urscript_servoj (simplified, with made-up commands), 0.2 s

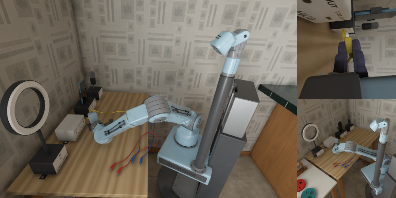R joints -76 53 -43 100 -99 57 37, 590 314 66, 91 -42 -8, 11 5 99, 10. Torso joints 349. Base. Camera -25 825 631, 37 -79 -49, -89 -45 5
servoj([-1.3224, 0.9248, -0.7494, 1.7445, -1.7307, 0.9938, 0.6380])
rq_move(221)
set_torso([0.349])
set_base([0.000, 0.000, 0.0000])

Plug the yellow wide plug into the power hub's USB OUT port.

servoj([-1.3122, 0.9715, -0.7347, 1.7271, -1.7249, 1.0048, 0.6596])
rq_move(255)
set_base([0.000, 0.000, 0.0002])
